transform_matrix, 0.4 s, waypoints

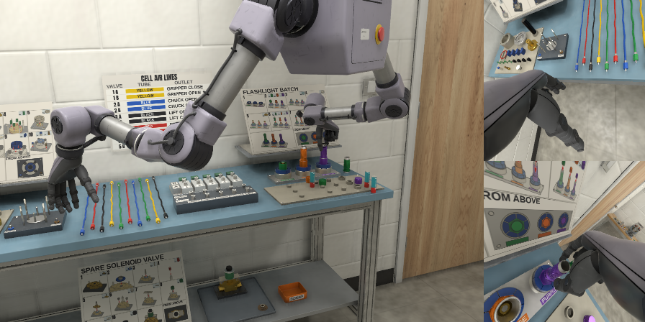R 291 -545 984, 0 1 -100, -10 -99 -1, 20, tips 14 22 124, 23 70 126, 5 44 66, -12 41 59, -27 38 54. L 492 451 1022, -37 -5 -93, -93 -7 37, 96, tips 15 12 123, 26 -105 124, 5 -106 125, -16 -106 122, -40 -102 103. Base. Camera -441 945 1402, 60 -75 -28, -79 -62 -3
right matrix: 0.995 -0.103 -0.002 0.291 -0.103 -0.995 0.006 -0.545 -0.003 -0.006 -1.000 0.984; gripper: 0.020; thumb: 0.014 0.022 0.124; index: 0.023 0.070 0.126; middle: 0.005 0.044 0.066; ring: -0.012 0.041 0.059; little: -0.027 0.038 0.054
left matrix: 0.086 -0.926 -0.366 0.492 -0.996 -0.074 -0.048 0.451 0.017 0.369 -0.929 1.022; gripper: 0.096; thumb: 0.015 0.012 0.123; index: 0.026 -0.105 0.124; middle: 0.005 -0.106 0.125; ring: -0.016 -0.106 0.122; little: -0.040 -0.102 0.103
base: 0.000 0.000 0.000

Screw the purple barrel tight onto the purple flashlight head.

right matrix: 0.762 0.647 0.003 0.292 0.647 -0.762 -0.001 -0.550 0.001 0.003 -1.000 0.985; gripper: 0.021; thumb: 0.015 0.021 0.124; index: 0.023 0.071 0.126; middle: 0.005 0.044 0.074; ring: -0.011 0.041 0.066; little: -0.027 0.037 0.059
left matrix: 0.086 -0.926 -0.367 0.492 -0.996 -0.074 -0.047 0.451 0.017 0.369 -0.929 1.021
